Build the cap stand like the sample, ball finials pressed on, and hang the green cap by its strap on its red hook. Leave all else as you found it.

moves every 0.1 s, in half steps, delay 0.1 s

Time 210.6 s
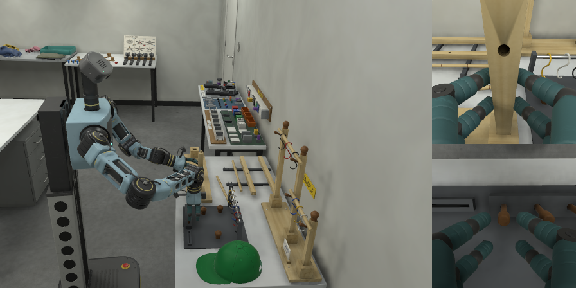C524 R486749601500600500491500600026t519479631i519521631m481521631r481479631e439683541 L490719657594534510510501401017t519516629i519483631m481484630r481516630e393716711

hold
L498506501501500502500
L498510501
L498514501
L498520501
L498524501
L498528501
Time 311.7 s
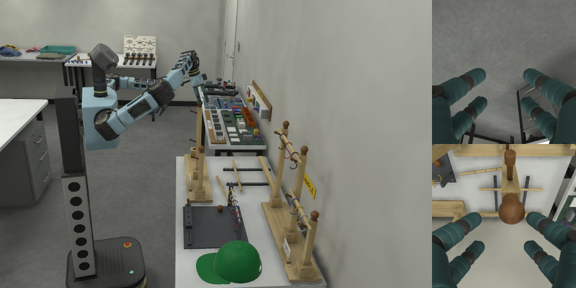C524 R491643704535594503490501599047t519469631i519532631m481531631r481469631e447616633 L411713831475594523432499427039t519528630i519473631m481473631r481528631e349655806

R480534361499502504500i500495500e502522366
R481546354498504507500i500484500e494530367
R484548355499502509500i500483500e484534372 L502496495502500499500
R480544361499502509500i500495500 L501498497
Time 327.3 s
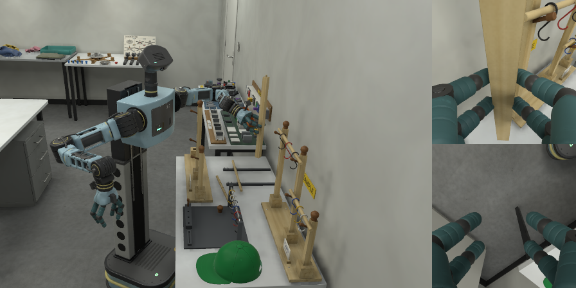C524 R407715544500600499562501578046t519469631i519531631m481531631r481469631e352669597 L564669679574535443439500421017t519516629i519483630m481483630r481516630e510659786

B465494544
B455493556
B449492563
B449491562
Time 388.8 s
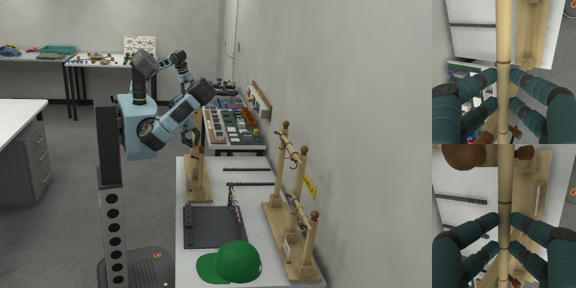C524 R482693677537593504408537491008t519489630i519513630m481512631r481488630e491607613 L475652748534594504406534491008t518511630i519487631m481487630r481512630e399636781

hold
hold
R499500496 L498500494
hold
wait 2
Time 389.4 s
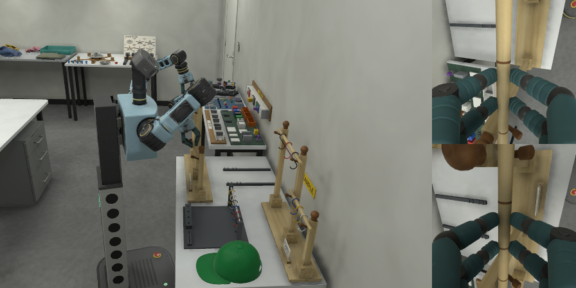C524 R482693677537593504408537491008t519489630i519513630m481512631r481488630e491607613 L475652748534594504406534491008t518511630i519487631m481487630r481512630e399635781

R505508496500498500500 L506508498r500484493
R511516496500496500500 L509516497499498498500
R512524498498494501500 L511524496
R510526499 L508526497
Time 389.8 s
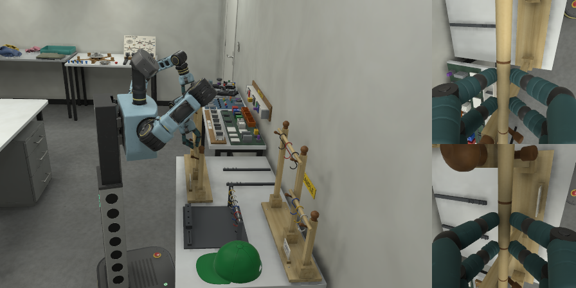C524 R483694677537593504408537489008t519489630i519513630m481512631r481488630e492607613 L476654748534594504406534491008t518511630i519487631m481487630r481512630e399636782

R504526499 L503524497
R501522497 L499520498
R497514497 L499514496
hold
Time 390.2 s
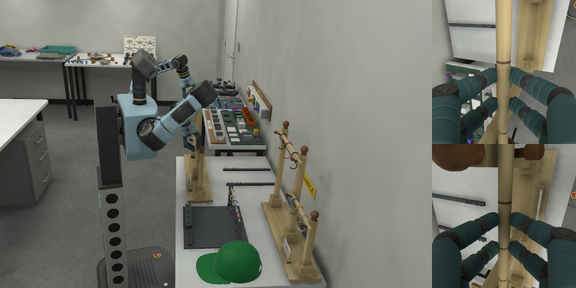C524 R484699677537593504408537488008t519489630i519513630m481512631r481488630e493609615 L477658748534594504407534490008t518511630i519487631m481487630r481512630e399638782

R499502496
Ri500481491m500482492
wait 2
Rt500506498i500490496m500491496r500510496 L497496497t500494498i500511496m500509497r500492497
R497498497t500501500i500501500m500500499r500501500 Lt500499500i500499500m500501500r500501500
Rt500498500i500502500m500502500r500498500 L497494497t500502500i500498500m500498500r500502500
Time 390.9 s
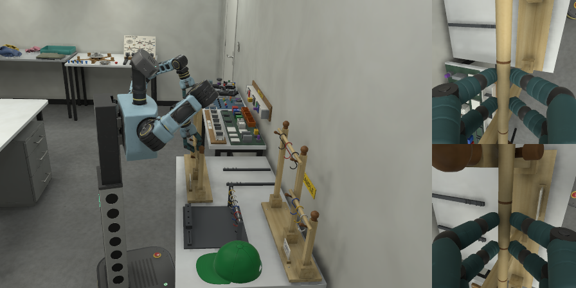C524 R484699677537593504408537488008t519489630i519513630m481512631r481487630e493609615 L477659748534594504407534490008t518512631i519487631m481487630r481512630e398638782

R497494497t500496500i500504500m500504500r500496500 L497492497t500504500i500496500m500496500r500504500
R492482496t500492500i500506500m500507500r500493500e490488495 L492480496t500507500i500494500m500493500r500506500
R486468496i500506500r500493500e486484490 L486468496t500507500m500493500r500506500
R482458496i500503500r500496500 L484458495m500496500
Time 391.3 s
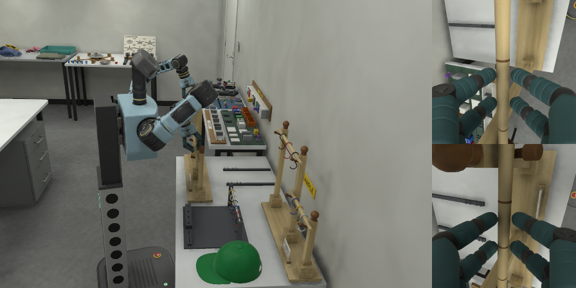C524 R484698677537593504408537488016t519484631i519517631m481516631r481484631e493609615 L477657748534594504407535490017t518516631i519483631m481483631r481516631e398638782

R482458496i500501500 L484458495t500502500m500499500
R486470496 L488468496
hold
hold
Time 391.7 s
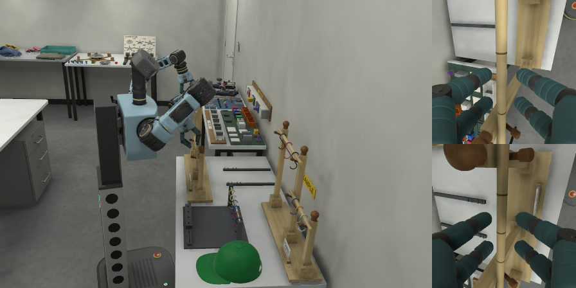C524 R481692676537593504408537488024t519480631i519520631m481520631r481480631e491606613 L474651748535594503407535490025t518521631i519479631m481479631r481520631e399636782

R499498498
hold
R499498496
B498502502
B492506507
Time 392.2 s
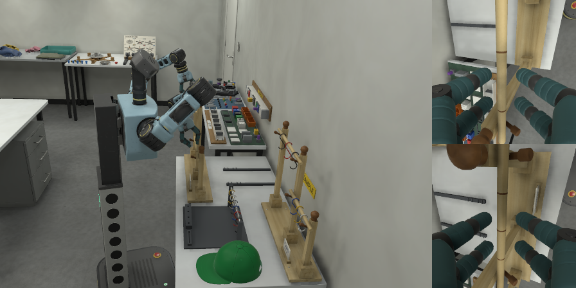C524 R481691676537593504408537488024t519480631i519520631m481520631r481480631e491606613 L474650748534594504407534490025t518521631i519479631m481479631r481520631e399636781

B483512514
B474519522
B466525530
B459529536
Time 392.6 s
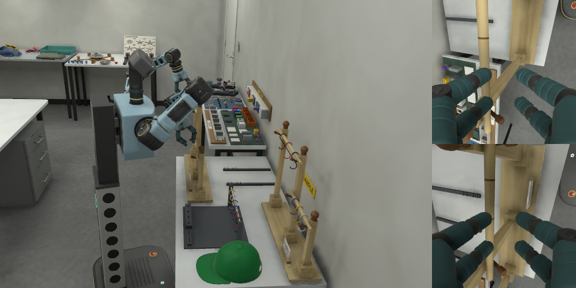C524 R473691681536593506408537484024t519480631i519520631m481520631r481480631e484606618 L464651752534594505407534487025t518521631i519479631m481479631r481520631e386636783

B452533540
B448536544
B445537546
B444538548
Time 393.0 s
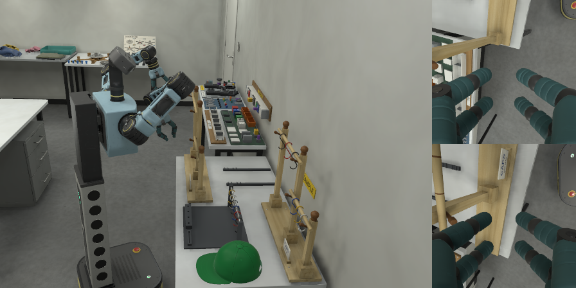C524 R446691695536593510411537473024t519480631i519520631m481520631r481480631e465606634 L428651765533594509409534476025t518521631i519479631m481479631r481520631e348636786

B444538547
B446537546
B450535543
B455532539
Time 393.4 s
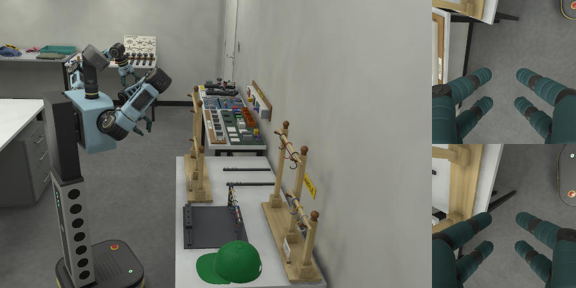C524 R411691707534593514416537461024t519480631i519520631m481520631r481480631e440606649 L384650774532594513414535463025t518521631i519479631m481479631r481520631e302636784

B461527534
B468522528
B476517521
L505498496 B485511513
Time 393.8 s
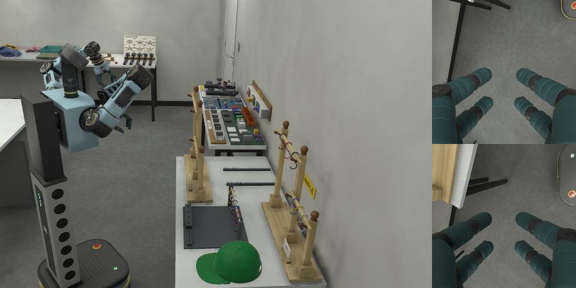C524 R385691713533593518420537453024t519480631i519520631m481520631r481480631e420606657 L351650776531594517418535455025t518521631i519479631m481479631r481520631e270635778

B494505505
hold
hold
hold
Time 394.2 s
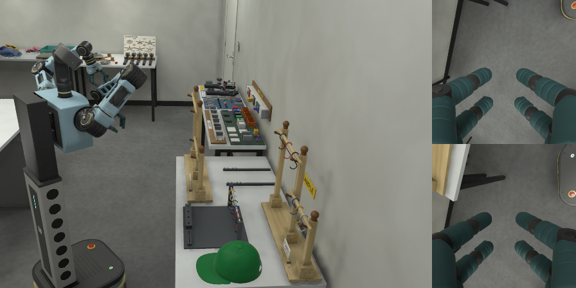C524 R379691714532593519421537451024t519480631i519520631m481520631r481480631e415606659 L344650776530594517419535453025t518521631i519479631m481479631r481520631e262635776

hold
hold
hold
hold
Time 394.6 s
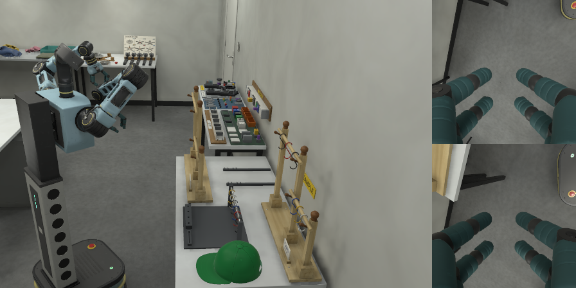C524 R380691714532593519421537451024t519480631i519520631m481520631r481480631e415606660 L344650776530594517419535453025t518521631i519479631m481479631r481520631e262636776

hold
R499500498
R491502499502502506500
R478508499502506518500
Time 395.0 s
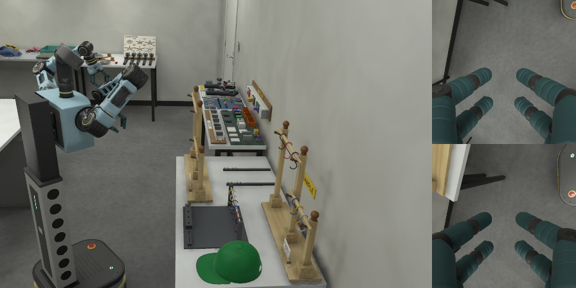C524 R380691714532593519421537451024t519480631i519520631m481520631r481480631e415606660 L344650776530594517419534453025t518521631i519479631m481479631r481520631e262636776

R465514502505512532500
R449520505506518549500
R431520509506524566500
R415514512507532580500
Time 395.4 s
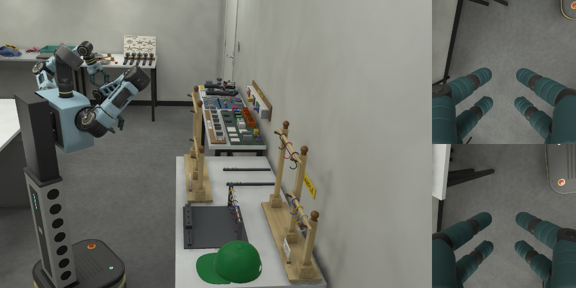C524 R374693715519596519414526456024t519480631i519520631m481520631r481480631e418609660 L344650776530594517419535453025t518521631i519479631m481479631r481520631e262636776

R405504518505542595500e575590489
R401488526501554608500e577608484
R409470536497564620500e579626473
R425450547490574630500e576638457
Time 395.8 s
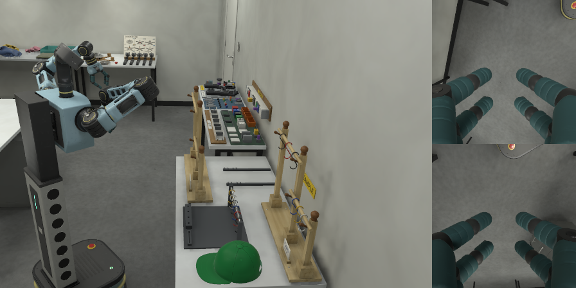C524 R359695718476594523405481477024t519480631i519520631m481520631r481480631e429622659 L344650776530594517419535453025t518521631i519479631m481479631r481520631e262636776

R455436560485584641500e565648444
R495428572479592647500e555656426
R547432581472600653500e540664408
R602450581467608655500e522658393 L499498496
